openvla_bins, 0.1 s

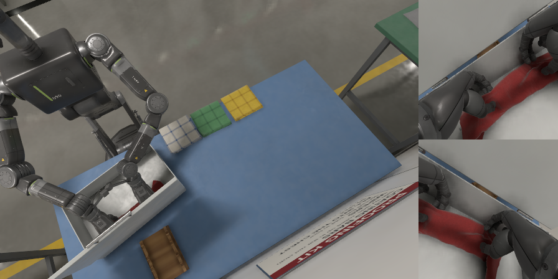R -407 391 1085, 22 34 91, 61 69 -40, 30, tips 15 24 124, 23 69 125, 6 69 125, -10 40 66, -21 39 59. L -298 300 1118, -1 50 87, -58 -71 40, 25, tips 15 -29 124, 24 -69 125, 7 -67 125, -10 -40 61, -21 -40 55. Base. Camera 2019, -6 -38 -92

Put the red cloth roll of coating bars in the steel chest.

128 127 127 128 128 128 97 128 125 128 128 130 128 128 130 128 128 128 128 128 128 128 128 127 126 128 128 128 71 128 129 128 128 127 128 128 127 128 128 128 128 128 128 128 128 128 128
